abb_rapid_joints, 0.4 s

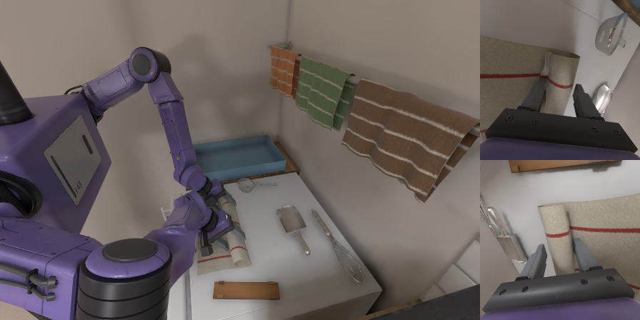R joints 94 33 55 116 -119 -72 34, 491 -102 31, 53 1 -85, -85 0 -53, 55. L joints 122 -10 28 110 -112 -40 58, 491 47 32, 54 0 -84, 84 1 54, 55. Torso joints 815. Base. Camera 430 -536 644, 16 81 -57, 98 -22 -2
T_ROB_R: MoveAbsJ [94.4,33.0,55.1,116.0,-118.9,-72.4,33.8], vmax, fine, tool0;
T_ROB_R: g_MoveTo 54.8;
T_ROB_L: MoveAbsJ [122.3,-10.0,28.2,110.2,-112.1,-39.9,58.3], vmax, fine, tool0;
T_ROB_L: g_MoveTo 54.7;
Set_torso [815.3];
Set_base [0.0,0.0,0.0];

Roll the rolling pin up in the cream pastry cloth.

T_ROB_R: MoveAbsJ [97.9,34.8,55.6,120.9,-115.2,-75.5,34.7], vmax, fine, tool0;
T_ROB_R: g_MoveTo 59.8;
T_ROB_L: MoveAbsJ [127.7,-9.2,30.3,115.3,-109.8,-40.3,58.2], vmax, fine, tool0;
T_ROB_L: g_MoveTo 60.0;
Set_torso [813.9];
Set_base [-0.2,0.0,0.0];
